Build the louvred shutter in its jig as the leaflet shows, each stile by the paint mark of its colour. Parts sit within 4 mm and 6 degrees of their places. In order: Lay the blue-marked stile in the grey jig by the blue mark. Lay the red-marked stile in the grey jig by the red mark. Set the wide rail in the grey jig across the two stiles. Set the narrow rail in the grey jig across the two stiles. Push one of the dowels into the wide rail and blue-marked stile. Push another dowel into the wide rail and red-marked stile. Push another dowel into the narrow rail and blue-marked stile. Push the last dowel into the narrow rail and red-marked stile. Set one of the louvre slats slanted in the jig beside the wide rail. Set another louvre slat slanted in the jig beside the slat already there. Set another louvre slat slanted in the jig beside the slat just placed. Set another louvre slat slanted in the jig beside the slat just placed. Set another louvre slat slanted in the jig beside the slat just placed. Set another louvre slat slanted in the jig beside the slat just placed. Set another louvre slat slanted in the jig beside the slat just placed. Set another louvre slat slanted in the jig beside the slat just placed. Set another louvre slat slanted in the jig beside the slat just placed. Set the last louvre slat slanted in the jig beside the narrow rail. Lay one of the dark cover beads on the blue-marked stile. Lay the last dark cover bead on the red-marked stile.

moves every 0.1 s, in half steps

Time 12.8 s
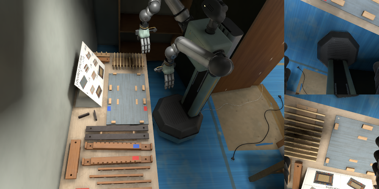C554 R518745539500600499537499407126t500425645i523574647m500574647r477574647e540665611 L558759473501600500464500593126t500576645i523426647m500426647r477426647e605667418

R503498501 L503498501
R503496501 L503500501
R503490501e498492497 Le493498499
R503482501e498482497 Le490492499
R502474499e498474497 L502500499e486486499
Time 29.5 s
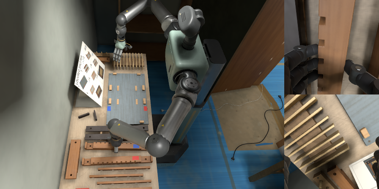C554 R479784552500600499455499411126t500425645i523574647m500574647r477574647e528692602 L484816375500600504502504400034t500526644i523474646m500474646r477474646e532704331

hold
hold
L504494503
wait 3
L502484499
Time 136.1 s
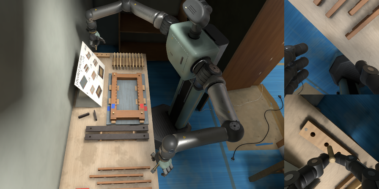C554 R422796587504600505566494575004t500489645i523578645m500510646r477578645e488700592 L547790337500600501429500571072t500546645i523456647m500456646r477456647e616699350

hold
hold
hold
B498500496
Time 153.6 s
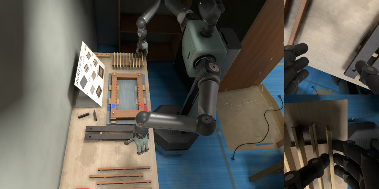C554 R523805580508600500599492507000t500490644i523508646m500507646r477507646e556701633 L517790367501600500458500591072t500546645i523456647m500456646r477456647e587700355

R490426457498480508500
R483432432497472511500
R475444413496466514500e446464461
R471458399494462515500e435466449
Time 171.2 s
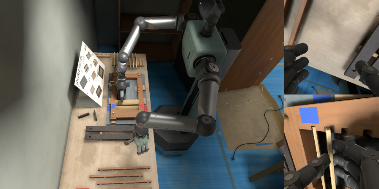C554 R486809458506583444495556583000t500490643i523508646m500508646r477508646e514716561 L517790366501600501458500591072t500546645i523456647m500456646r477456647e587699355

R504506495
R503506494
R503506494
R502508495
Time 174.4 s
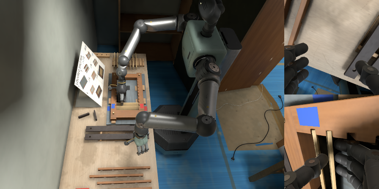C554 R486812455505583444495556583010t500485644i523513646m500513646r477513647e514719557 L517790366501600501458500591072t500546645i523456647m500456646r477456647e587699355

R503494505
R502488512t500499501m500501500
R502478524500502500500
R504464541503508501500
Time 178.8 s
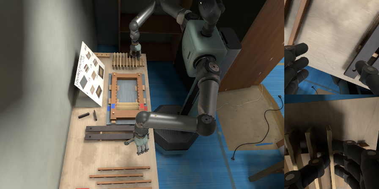C554 R509813580509600500599491506000t500490644i523508646m500508646r477508647e547706627 L517790367501600501458500591072t500546645i523456647m500456646r477456647e587699355

R502486499
R502472499
R501454497501498502500
R499440489499494503500
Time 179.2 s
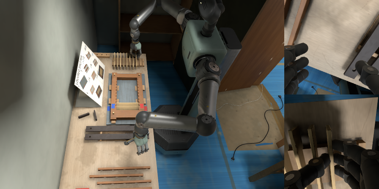C554 R509808580509600500599491507000t500490644i523508646m500508646r477508647e548704627 L517790367501600501458500591072t500546645i523456647m500456646r477456647e587699355

R494432469498486505500e495468498
R491432448499476510500e482466485
R483442420496464514500e468470475
R481458401494456517500e460484465
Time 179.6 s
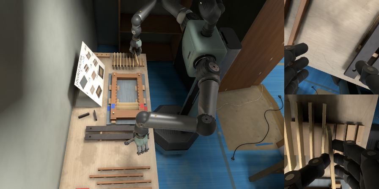C554 R507795569502600499597498524000t500490644i523508646m500508646r477508647e545698625 L517790367501600500458500591072t500546645i523456647m500456646r477456647e587699355

R476470387490452519500e452484456
R479480384489452517500
R477486380486452517500
R478494382485450515500
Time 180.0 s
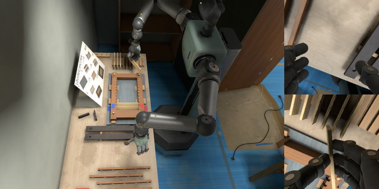C554 R501790543490599491582514556000t500491644i523508646m500508646r477508647e535696615 L517790367501600501458500591072t500546645i523456647m500456646r477456647e587700355

R476496383484450516500
R476498383483452514500e460506444
R474502384481452511500e462510443
R474504384480452509500e464518444
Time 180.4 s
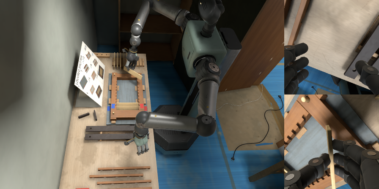C554 R496790517487596475554528579000t500491644i523508646m500508646r477508647e526697603 L517790366501600501458500591072t500546645i523456647m500456646r477456647e587700355

R473510382478452510500e466522443
R475516386479452507500e467528436
R475522386478452505500
R475530388479452503500
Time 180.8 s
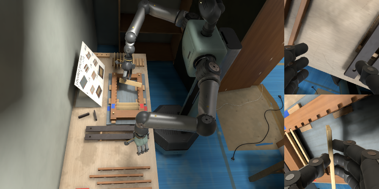C554 R490793491495590457522543588000t500491644i523508646m500508646r477508647e519703589 L517790367500600501458500591072t500546645i523456647m500456646r477456647e587699355

R478538402480456502500
R482542418482464501500
R489538442487476501500
R495528466493486499500
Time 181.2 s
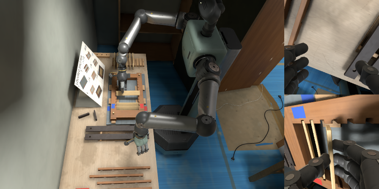C554 R486801472507584447498554584000t500491644i523508646m500508646r477508647e515711573 L517790366501600501458500591072t500546645i523456647m500456646r477456647e587699355

R500514484496494500500
R501504497
hold
hold
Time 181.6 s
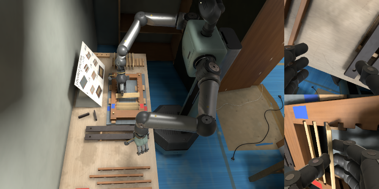C554 R486803470509583445495555583000t500491644i523508646m500508646r477508647e514713570 L517790367500600501458500591072t500546645i523456647m500456646r477456647e587699355

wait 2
R504498503
hold
R502498503
R502498503
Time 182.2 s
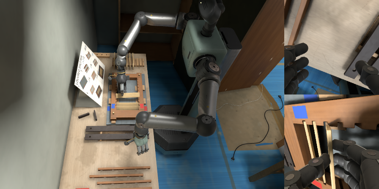C554 R486803470509583445495555583000t500491644i523508646m500508646r477508647e514713571 L517790367501600501458500591072t500546645i523456647m500456646r477456647e587699355

hold
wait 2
R502502499497498502500
R501504497495496503500
R503506496
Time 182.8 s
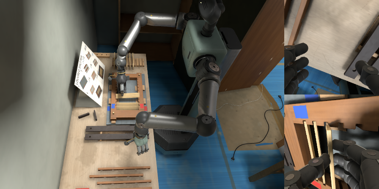C554 R486804470509582444494557582000t500491644i523508646m500508646r477508647e514713571 L517790366501600501458500591072t500546645i523456647m500456646r477456647e587699355

R502506495
R500506496
R498504497
R499502498
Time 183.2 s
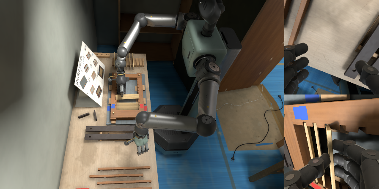C554 R485805468509582444493557582000t500491644i523508646m500508646r477508647e514715569 L517790366501600501458500591072t500546645i523456647m500456646r477456647e587699355

R502502499t500525485m500486493r500484492
R502502499501502502500
R503504496
R504504495499502503500
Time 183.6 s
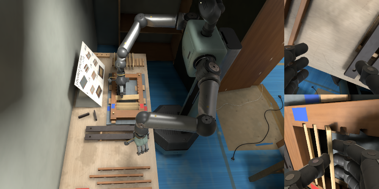C554 R485806467508583444494556582000t500490644i523508646m500508646r477508647e514715568 L517790367501600501458500591072t500546645i523456647m500456646r477456647e587699355

R504506495499504503500
R505506497500504504500
R507506496500502504500
R507506496499502503500
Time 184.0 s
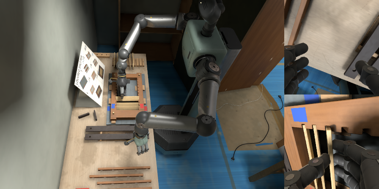C554 R486808466504583444494556582000t500490644i523508646m500508646r477508646e514716568 L517790367501600501458500591072t500546645i523456647m500456646r477456647e587699355

R504506495
R503506494
R503508494
R503508494
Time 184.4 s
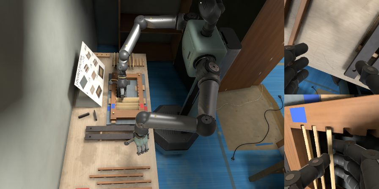C554 R486810464504583444494556582000t500490644i523508646m500508646r477508646e515718567 L517790367501600501458500591072t500546645i523456647m500456646r477456647e587699355

R503506494
R502506495
R503508496
R503508496
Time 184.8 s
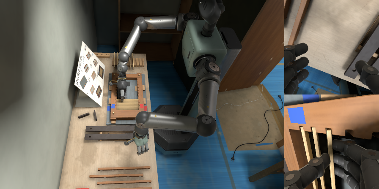C554 R486812463504583444494556582000t500490644i523508646m500508646r477508646e515719565 L517790367501600501458500591072t500546645i523456647m500456646r477456647e587699355

R503504496
hold
R503500501
hold
hold
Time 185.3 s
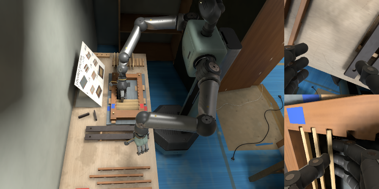C554 R486812462503582444494557582002t500489645i523509647m500509646r477508647e515720564 L517790367501600501458500591072t500546645i523456647m500456646r477456647e587699355

Rt500513494i500492497m500493497r500492497
Rt500501500i500499500m500499500r500499500
Rt500499500i500501500m500501500r500501500
hold
Rt500500499i500501499m500501499r500501499
Rt500499500i500501500m500501500
Rt500496500i500504500m500504500r500504500
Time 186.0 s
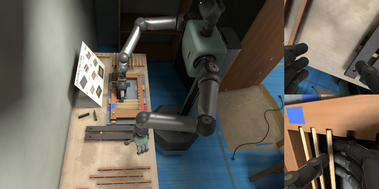C554 R486813462504583444494556582005t500488645i523510646m500510646r477510646e515720564 L517790366501600501458500591072t500546645i523456647m500456646r477456647e587699355

Rt500496500i500504500m500504500r500504500
Ri500503500m500503500r500503500
Rt500499500i500502500r500502500
hold
Rm500501500r500501500
R501494506t500499500
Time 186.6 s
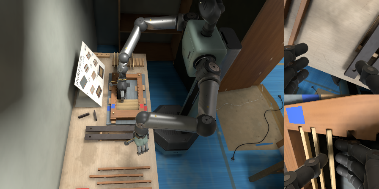C554 R487813462504583444494556582011t500485645i523514647m500514646r477514647e515720564 L517790366501600501458500591072t500546645i523456647m500456646r477456647e587699355

R501484513
R500472530501502502500
R503464546503508501500
R506462565506516499500
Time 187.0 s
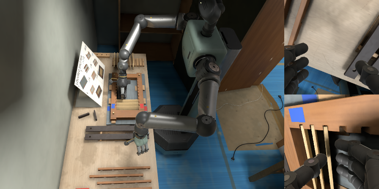C554 R486808468502583445496555583013t500484645i523514647m500514646r477514646e515716571 L517790366501600501458500591072t500546645i523456647m500456646r477456647e587699355

R512464583511526499500
R518472598515536498500
R520480610519542497500e518468570
R522488614520546496500e520472560
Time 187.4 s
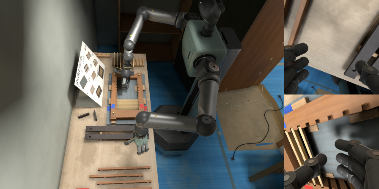C554 R489802488490588454518547587013t500484645i523514647m500514646r477514646e518710587 L517790367501600501458500591072t500546645i523456647m500456646r477456647e587699355

R520492615519548494500e522478556
R519494613518548492500e522478552
R521496616519548489500
R520494615518546488500
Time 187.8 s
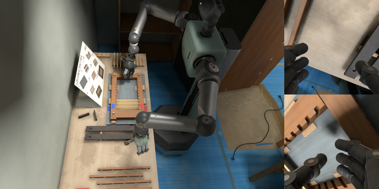C554 R493801513483594472551533579013t500484645i523514647m500514646r477514646e524705600 L517790366501600501458500591072t500546645i523456647m500456646r477456647e587700355

R520498615518546488500
R520500615517546486500
R518500616514546483500
R518500616513548482500e533490543
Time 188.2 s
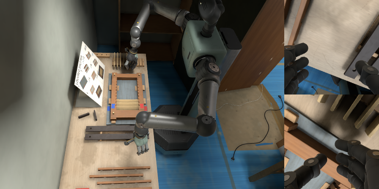C554 R497801538486598489578518560013t500484645i523514647m500514646r477514646e531703610 L517790366501600501458500591072t500546645i523456647m500456646r477456647e587700355

R518502616513548482500e533490543
R517504617510548481500e537494541
R518508616507548480500e539500538
R519514608506544483500
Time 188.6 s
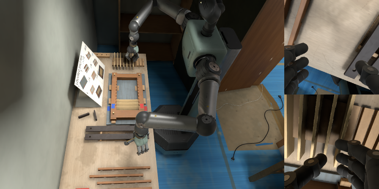C554 R501802563499600498596502529013t500484645i523514647m500514646r477514646e539702620 L517790367501600501458500591072t500546645i523456647m500456646r477456647e587699355

R514516595505538484500
R513520573504528486500
R508522548502520492500
R505518525502510495500
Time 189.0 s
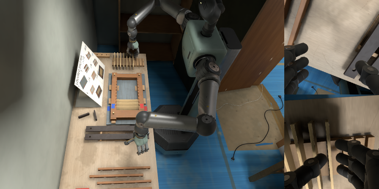C554 R503807579508600500599492506013t500484645i523514647m500514646r477514646e545704625 L517790367500600501458500591072t500546645i523456647m500456646r477456647e587700355

hold
R503500501
hold
hold
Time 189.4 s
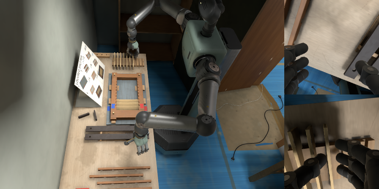C554 R503808580510600500599490505013t500484645i523514647m500514646r477514646e545705625 L517790367501600501458500591072t500546645i523456647m500456646r477456647e587700355

R501506502
R498514501
R498520501500498500500
R500520500t500501500i500498500m500499500r500499500
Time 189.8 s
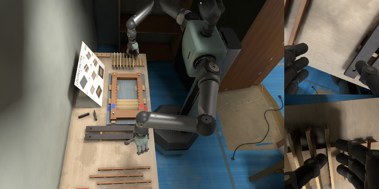C554 R503811580510600500599490505013t500484645i523514647m500514646r477514646e544706624 L517790367501600501458500591072t500546645i523456647m500456646r477456647e587700355

R500516500499498503500t500505500i500495500m500496500r500495500
R498510501
R501504502500500500500i500495500m500496500r500495500
Rt500505500i500495500m500496500r500495500
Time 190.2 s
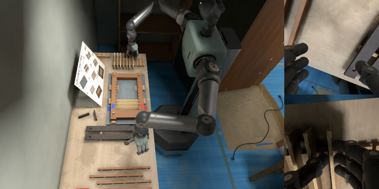C554 R502813580509600500599491506006t500487645i523510647m500511646r477510647e544707624 L517790367501600501458500591072t500546645i523456647m500456646r477456647e587700355

Rt500500501i500495500m500496500r500495500
Ri500499500m500496501r500499500
Rt500500499i500500499m500495500
Rt500507497i500496498m500498499r500496498
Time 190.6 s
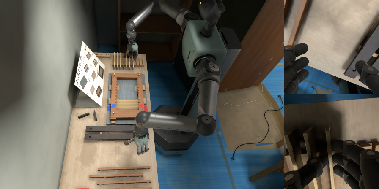C554 R503813580509600500599491506004t500487646i523508647m500508647r477508647e544707624 L517790367501600501458500591072t500546645i523456647m500456646r477456647e587700355

Rt500518491i500490496m500493496r500490496
Rt500527485i500485494m500488494r500485494
Rt500529483i500484493m500486493r500484493
hold
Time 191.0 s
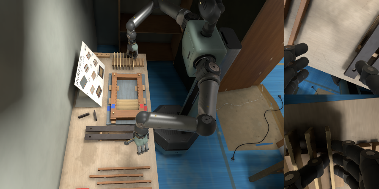C554 R502813580509600500599491506000t500489645i523507647m500507646r477507647e544707624 L517790367501600501458500591072t500546645i523456647m500456646r477456647e587700355

Rm500486493r500484492
R503488501t500527484
R503474501
R501454497498498501500
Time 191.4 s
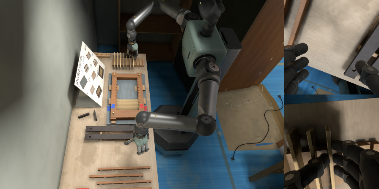C554 R503811580509600500599491506000t500489644i523507647m500507646r477507647e544706624 L517790367501600501458500591072t500546645i523456647m500456646r477456647e587700355

R498440492499494503500e503470505
R497432474498486505500e496456497
R495432455499476510500e489454488
R490444428496466514500e480464481
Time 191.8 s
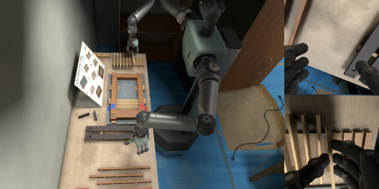C554 R502797574504600500598496517000t500489644i523507647m500507646r477507647e544698624 L517790367501600500458500591072t500546645i523456647m500456646r477456647e587699355

R486458409494458517500e471478473
R483468395492454518500e463484463
R483478391489452517500e461488458
R482486389486450517500e463502461
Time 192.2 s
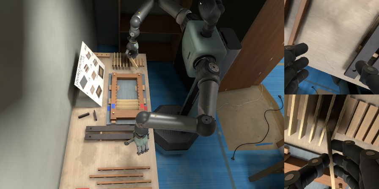C554 R498790552492600494587510548000t500489644i523507647m500507646r477507647e537694617 L517790367501600500458500591072t500546645i523456647m500456646r477456647e587700355

R482488389485450518500e464512460
R484498390484450516500
R482500389482450512500
R480502390481452511500
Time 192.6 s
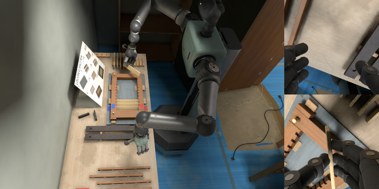C554 R493789527486597478562525575000t500489644i523507647m500507646r477507647e530696608 L517790367500600500458500591072t500546645i523456647m500456646r477456647e587700355

R481506392481452511500
R480510390480452509500e465522446
R481516392479452507500e466524443
R482522393478452505500e466528439
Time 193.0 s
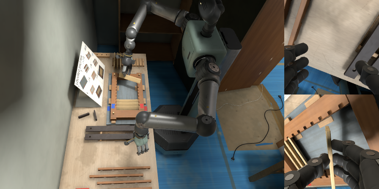C554 R489791503491592461530540587000t500489644i523507647m500507646r477507647e522701597 L517790366500600501458500591072t500546645i523456647m500456646r477456647e587700355

R481530396479452503500
R482538409480456502500
R486542425482464501500
R494538448488476500500t500526485i500484492
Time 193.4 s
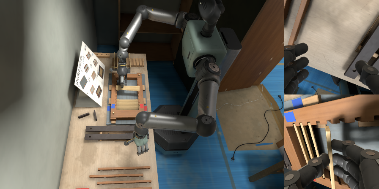C554 R485799482505585448501552585000t500489644i523507647m500507646r477507647e516709581 L517790366501600501458500591072t500546645i523456647m500456646r477456647e587700355

R498528467493486499500
R499514487
R502504499
hold
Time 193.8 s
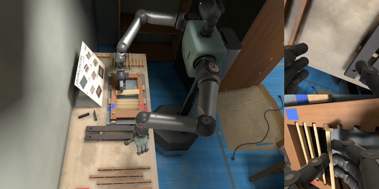C554 R485803477509583446496555583000t500489645i523507646m500507646r477507647e515712576 L517790366501600501458500591072t500546645i523456647m500456646r477456647e587700355

hold
R501498502498500501500
R503502501497498502500
R503504498495498503500
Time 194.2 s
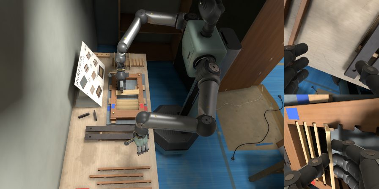C554 R485803477509583444494556583000t500489645i523507646m500507646r477507647e515712577 L517790366501600501458500591072t500546645i523456647m500456646r477456647e587700355

R503506496
R501506497
R501506497
R500504496
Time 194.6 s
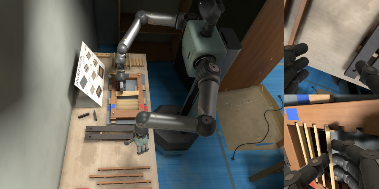C554 R485805476508582444494557582000t500489645i523507646m500507646r477507647e515714576 L517790366501600501458500591072t500546645i523456647m500456646r477456647e587700355

R498502497
R499502498
R502504499
R503504498498502501500
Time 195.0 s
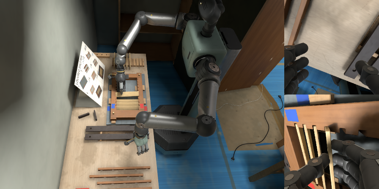C554 R484806475508582443494557582000t500489645i523507646m500507646r477507647e515714575 L517790366501600501458500591072t500546645i523456647m500456646r477456647e587700355

R505504497499502503500
R505506497499502503500
R504506495499502503500
R504506495500504504500
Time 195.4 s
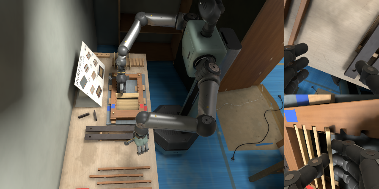C554 R485808473505582443495557582000t500489645i523507646m500507646r477507647e515716575 L517790366501600501458500591072t500546645i523456647m500456646r477456647e587700355

R504504495
R504506495499502503500
R504506495
R504508495
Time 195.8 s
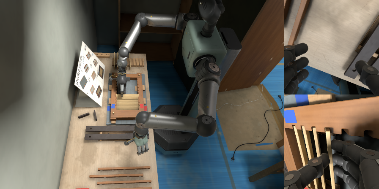C554 R485809472503582443495557582000t500489645i523507646m500507646r477507647e515717574 L517790367501600501458500591072t500546645i523456647m500456646r477456647e587700355

R502506495
R502506495
R502506495
R503508496
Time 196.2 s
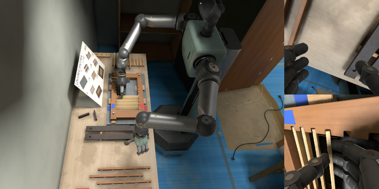C554 R485811470503582443495557582000t500489645i523507646m500507646r477507647e515718573 L517790366501600501458500591072t500546645i523456647m500456646r477456647e587700355

R503508496t500526486i500483492m500485492r500483492
R503506494
R503504496
hold
